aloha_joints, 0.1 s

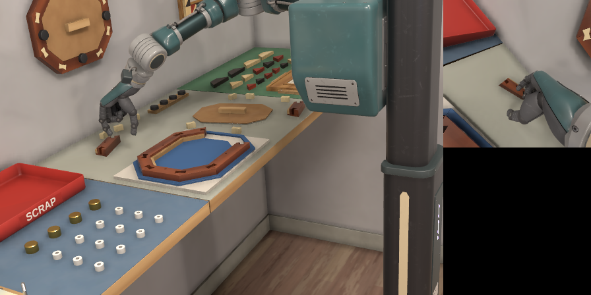R joints 97 18 -111 87 63 -54 66, 626 53 54, -2 -4 -100, 96 27 -3, 32, tips 15 14 124, 15 80 125, 6 43 74, -10 40 66, -22 39 60. Torso joints 675. Base. Camera -379 1159 577, 50 -78 -38, -86 -50 -9
[1.694, 0.313, -1.931, 1.511, 1.104, -0.949, 1.157, 0.34, 0.015, 0.014, 0.124, 0.015, 0.080, 0.125, 0.006, 0.043, 0.074, -0.010, 0.040, 0.066, -0.022, 0.039, 0.060, 0.675, 0.000, 0.000, 0.000]

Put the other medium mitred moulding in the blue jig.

[1.645, 0.274, -1.896, 1.317, 1.193, -0.865, 0.961, 0.34, 0.015, 0.014, 0.124, 0.015, 0.080, 0.125, 0.006, 0.043, 0.074, -0.010, 0.039, 0.066, -0.021, 0.039, 0.059, 0.676, 0.000, 0.000, 0.000]
